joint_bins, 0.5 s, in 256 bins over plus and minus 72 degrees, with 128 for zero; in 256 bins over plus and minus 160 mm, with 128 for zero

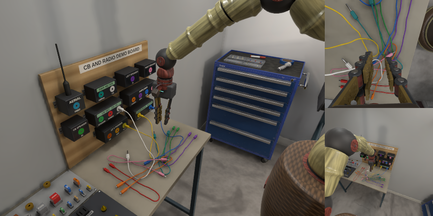R joints -10 26 23 82 3 47 82, 664 126 205, 2 5 -100, -96 -27 -3, 23. Torso joints 325. Camera 158 736 743, 55 -66 -52, -77 -64 1

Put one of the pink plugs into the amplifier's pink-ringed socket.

127 136 134 131 134 122 204 45 128
